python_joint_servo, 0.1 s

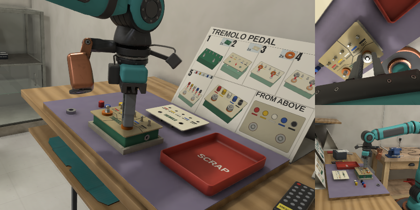R joints -11 -4 107 0 77 -150, 600 103 82, 0 0 -100, -33 -95 0, 22. Camera 354 -377 312, 52 78 -34, 85 -52 11
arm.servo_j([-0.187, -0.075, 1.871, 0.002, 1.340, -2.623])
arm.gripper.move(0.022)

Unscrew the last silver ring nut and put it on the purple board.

arm.servo_j([-0.189, -0.076, 1.866, -0.002, 1.346, -2.654])
arm.gripper.move(0.000)
